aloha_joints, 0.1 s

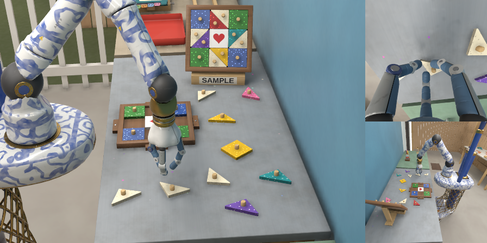R joints -15 35 -39 119 36 39 -6, 438 -113 62, -1 1 -100, 74 -67 -2, 22, tips 0 -19 147, 17 9 147, -16 9 147. Torso joints 572. Base. Camera 432 -1361 991, 4 85 -53, 100 -6 -2
[-0.261, 0.615, -0.675, 2.079, 0.634, 0.674, -0.108, 0.15, 0.000, -0.019, 0.147, 0.017, 0.009, 0.147, -0.016, 0.009, 0.147, 0.572, 0.000, 0.000, 0.000]

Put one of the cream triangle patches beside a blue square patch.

[-0.177, 0.660, -0.662, 2.002, 0.634, 0.699, -0.153, 0.15, 0.000, -0.018, 0.146, 0.016, 0.009, 0.147, -0.016, 0.009, 0.146, 0.572, 0.000, 0.000, 0.000]
